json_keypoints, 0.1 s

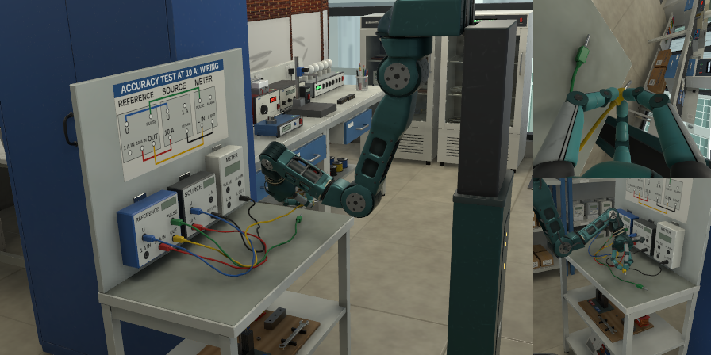R 403 -164 895, -39 -69 -62, -85 0 53, 9, tips 0 -15 151, 9 5 152, -12 7 150. Base. Camera -275 1485 1535, 42 -86 -30, -90 -43 -5
{"arm": {"points": [449.4, -81.9, 969.0, 415.4, -164.3, 887.4, 390.9, -164.4, 902.9], "thumb": [0.0, -14.8, 150.7], "index": [8.6, 4.9, 151.6], "middle": [-11.8, 6.8, 150.5]}, "base": [0.0, 0.0, 0.000]}

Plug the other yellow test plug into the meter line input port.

{"arm": {"points": [442.5, -70.5, 994.1, 424.6, -153.1, 907.5, 400.6, -161.0, 925.6], "thumb": [0.0, 10.6, 134.1], "index": [8.2, 4.9, 151.5], "middle": [18.2, -10.2, 126.5]}}
